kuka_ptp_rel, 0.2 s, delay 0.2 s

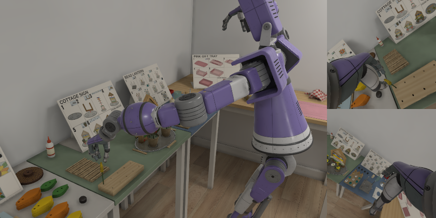R joints 136 82 -63 109 -82 113 -152, 301 -383 588, 0 0 -100, 100 0 0, 96, tips 15 -12 123, 21 106 124, 4 106 125, -13 107 122. L joints 74 69 -77 62 97 -38 -14, 517 528 156, -1 0 -100, -100 0 1, 23, tips 15 -28 124, 24 -66 125, 6 -66 125, -10 -40 66. Torso joints 520. Base. Camera -223 1258 799, 48 -79 -39, -86 -52 0

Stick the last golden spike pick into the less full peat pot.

L: PTP_REL {A1 -1.41, A2 -0.72, A3 0.23, A4 -1.00, A5 0.70, A6 1.43, A7 -0.96}
L: GRIP(23.1)
